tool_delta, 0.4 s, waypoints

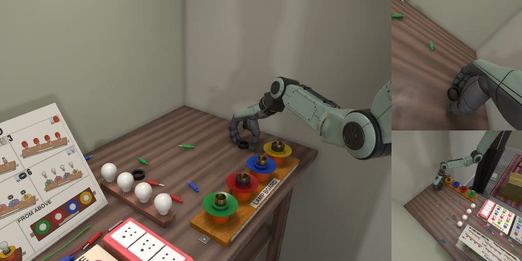R 178 577 968, 0 100 0, -64 0 77, 52, tips 19 21 148, 30 92 150, 8 92 149, -13 49 79. Base. Camera 1447, 0 48 88, 100 -1 0

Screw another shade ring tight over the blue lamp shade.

R500500501500500500487t500506500i500493500m500493500r500500499 B500500500
